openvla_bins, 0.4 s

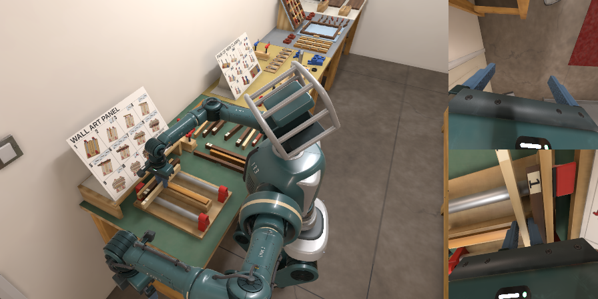R -264 145 1275, -1 73 68, -88 -33 34, 20. L -233 373 815, -1 73 68, 78 43 -45, 110. Base. Camera 1059, 1 -73 -68

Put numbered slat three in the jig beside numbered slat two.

129 110 112 128 129 129 47 128 128 128 128 128 128 255 128 128 128
